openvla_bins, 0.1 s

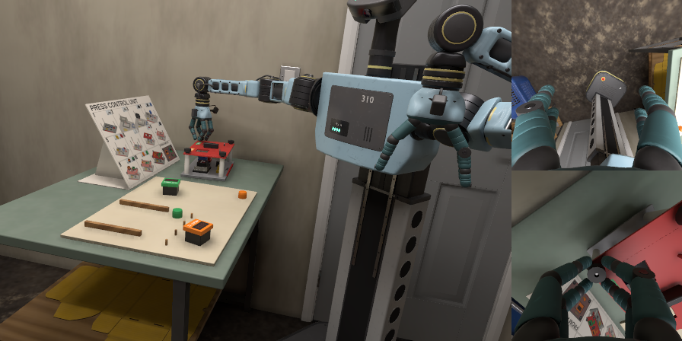R -237 -144 1576, -9 96 28, 77 24 -59, 12, tips 18 -14 131, 19 14 131, -19 14 131, -19 -14 131. L 283 -4 622, -9 95 28, -90 -20 39, 112, tips 19 66 131, 19 -66 131, -19 -66 131, -19 66 131. Base. Camera 1237, 9 -96 -28

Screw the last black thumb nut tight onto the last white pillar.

128 128 128 133 85 115 28 128 128 128 128 128 128 128 128 128 128 128 128 128 128 128 128 128 128 255 128 128 128 128 128 128 128 128 128 128 128 128 128 128 128
